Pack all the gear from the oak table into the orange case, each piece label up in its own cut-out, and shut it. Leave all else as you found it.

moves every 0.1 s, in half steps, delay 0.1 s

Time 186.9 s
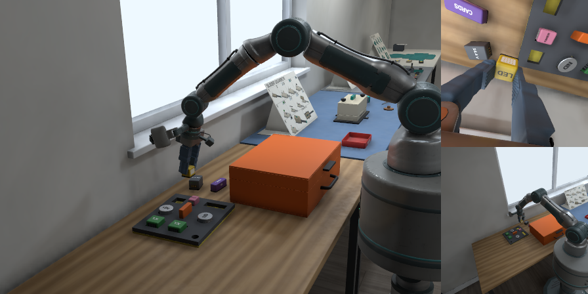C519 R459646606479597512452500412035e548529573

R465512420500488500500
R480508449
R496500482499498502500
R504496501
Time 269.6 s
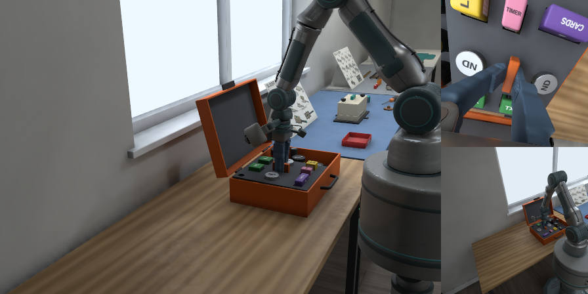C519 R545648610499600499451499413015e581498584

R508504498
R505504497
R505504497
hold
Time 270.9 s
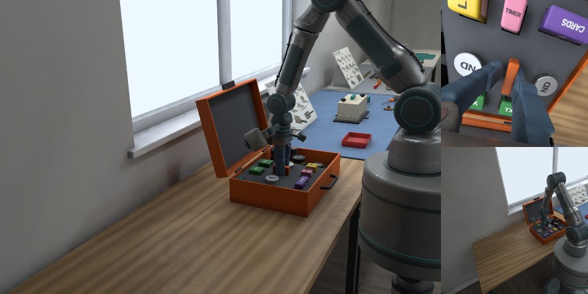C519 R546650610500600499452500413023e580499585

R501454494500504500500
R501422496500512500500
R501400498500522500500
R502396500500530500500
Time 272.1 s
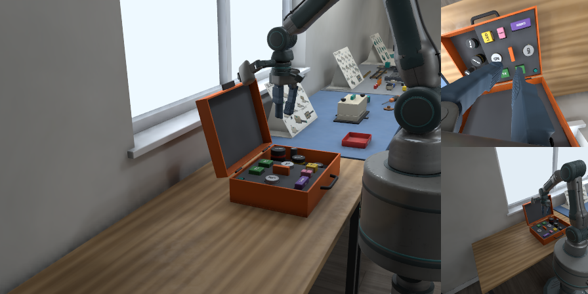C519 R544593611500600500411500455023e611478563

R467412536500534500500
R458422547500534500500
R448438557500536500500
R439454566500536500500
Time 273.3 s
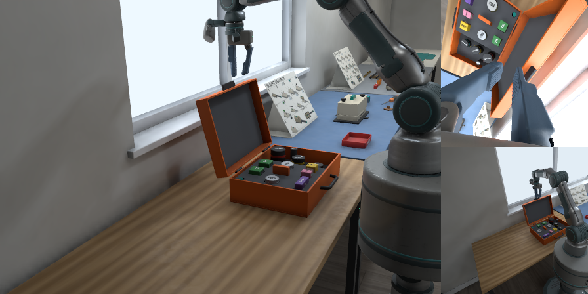C519 R506569651501600499406501534023e577505592

R449516555502528501500
R474512529500514502500
hold
hold
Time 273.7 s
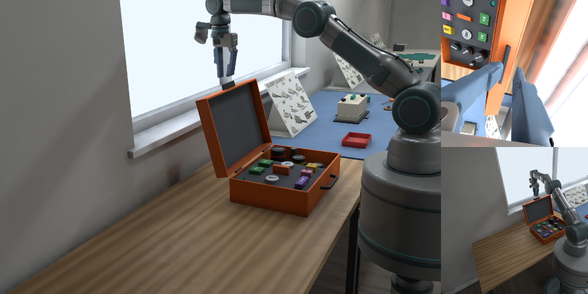C519 R497573661501600499413501548023e570518600

hold
hold
hold
R501502498
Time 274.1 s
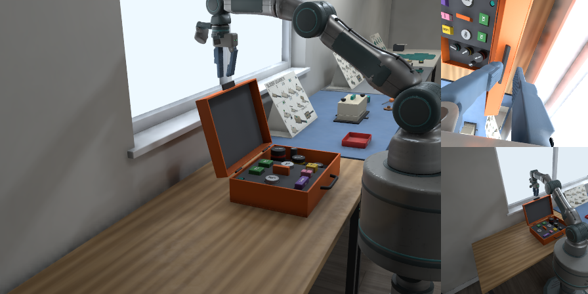C519 R497573661500600500412500548023e570519600

R501502496
hold
hold
hold
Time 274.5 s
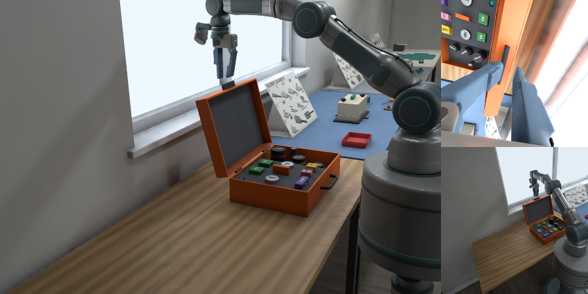C519 R497573661500600500412500548023e570519599

R507520496
R513538493
R515540492
R514526491500500502500
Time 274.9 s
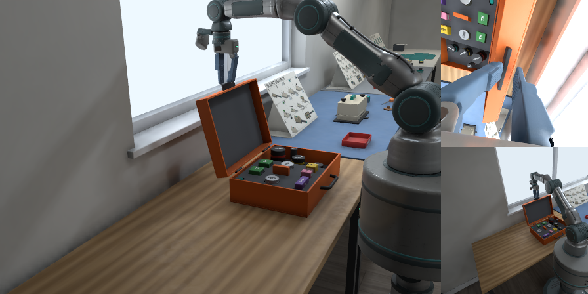C519 R499580660500600500412500548023e572515598

R532504480501500512500
R554482469499500523500
R574470458499498531500
R581474452500498533500
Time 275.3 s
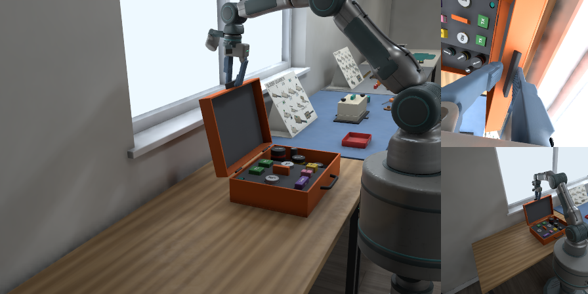C519 R508579654485599499413487548023e587497590

R585480449500496533500
R585488449498494533500
R585494449498494533500
R585500451498494533500
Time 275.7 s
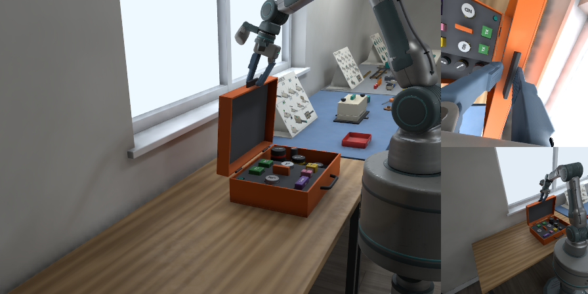C519 R527576643460592498418465545023e609482576

R585506449500492533500
R583514450500490533500
R577520453500488533513
R569522461499488531500
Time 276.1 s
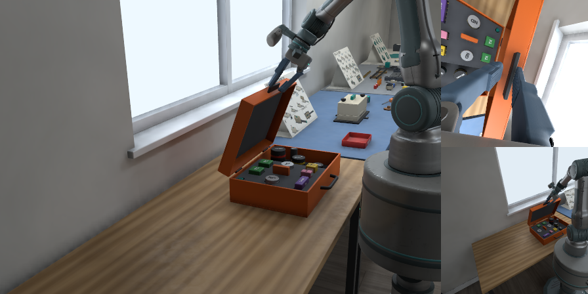C519 R545579633437578495428444540023e623477566

R560522465501488531529
R554520469501486531500
R550522470503484532518
R547526471503484532500
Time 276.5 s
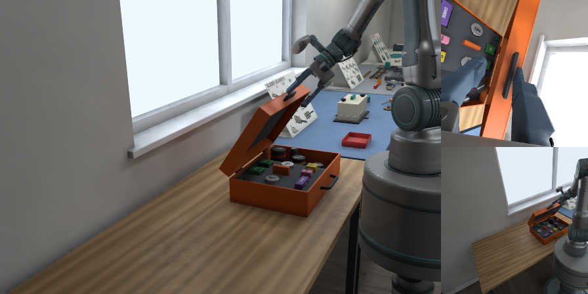C519 R557584626421560490440427533066e627477569

R546538469502486528500
R551554465499484521500
R553568465495482514500
R550578470492484508500
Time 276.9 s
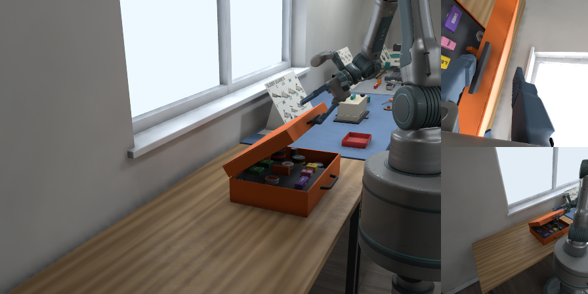C519 R568596620413545480451417527068e629483587

R545586471491484504500
R537590475491482504500
R530594479493482504500
R525596482492484502500
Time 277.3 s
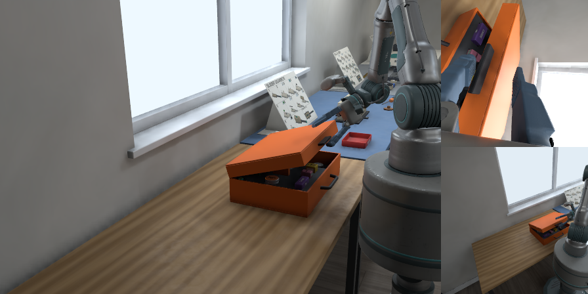C519 R577615615414539468452417528069e633498611

R517586486494488501500
R510570491
R507552494501496498500
R503538495
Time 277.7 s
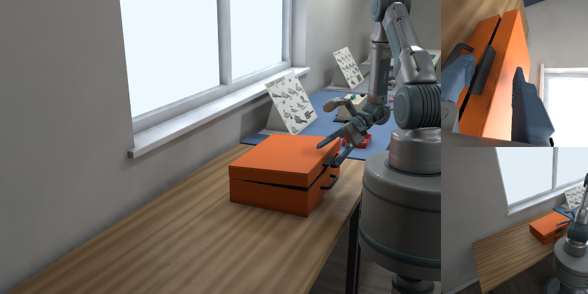C519 R579631613415537462452417528068e635513625

R501524498
R501510498
hold
hold
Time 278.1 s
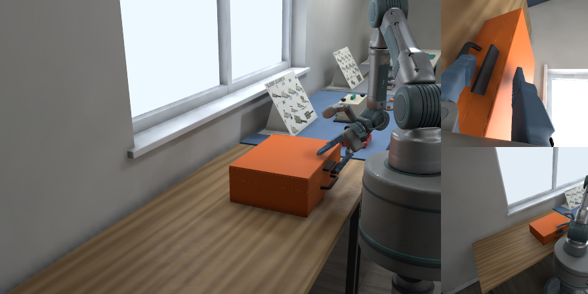C519 R580634612416538462451417527068e634516627

hold
R500498498
hold
R500494498
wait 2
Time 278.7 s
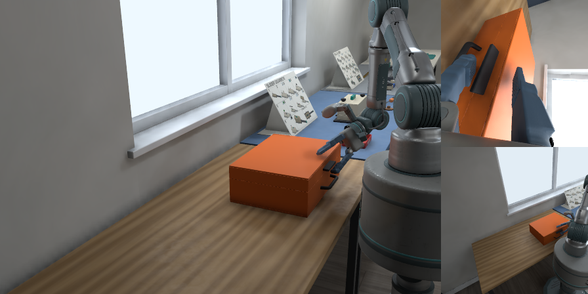C519 R580634613416538462451417527068e634515627

hold
R534492478500500500522
R565482460
R558452466506500490500
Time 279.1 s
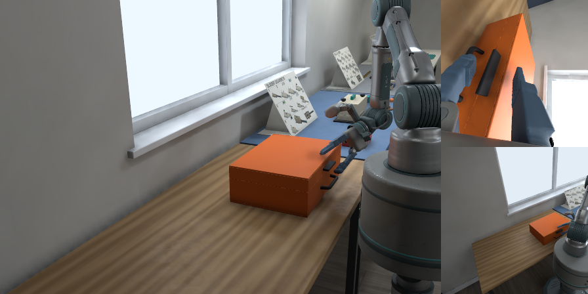C519 R586632609416538462451417527070e641513625

R534426480510500479500
R519412483511498475500
R519410485511498477500
R522410489511500477500
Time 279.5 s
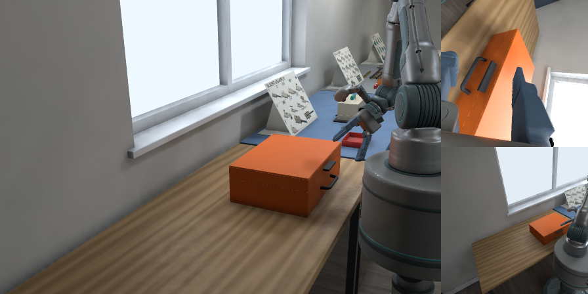C519 R592615605423554466437425521090e639489599

R522416489510500479500
R514448491506498488500
R503482497
R500496502498500500500
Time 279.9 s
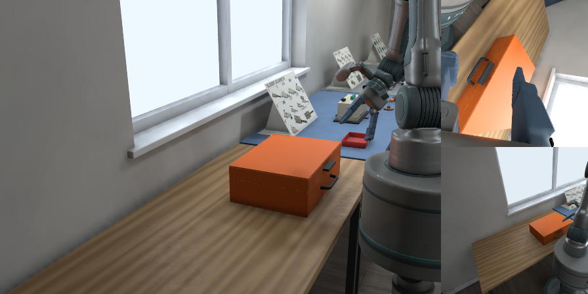C519 R595604604429564468430431517090e637480579

R500498500
hold
hold
hold
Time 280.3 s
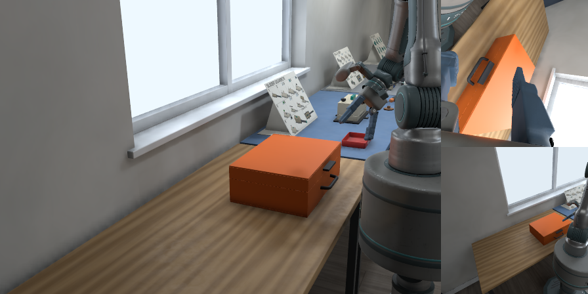C519 R595604604429563468430431518090e637480579

hold
hold
hold
hold
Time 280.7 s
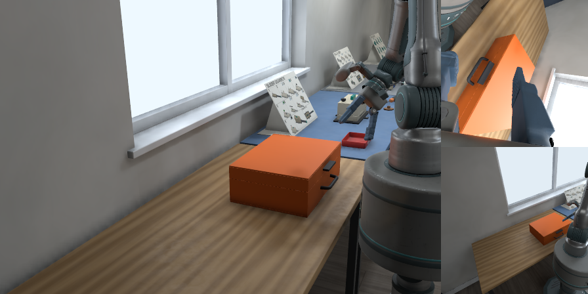C519 R595604604429563468430431518090e637480579

hold
hold
hold
hold
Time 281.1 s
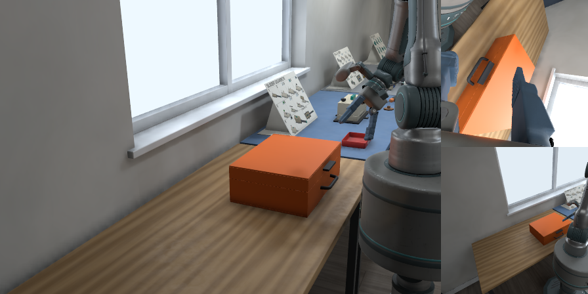C519 R595604604429563468430431518090e637480579

done
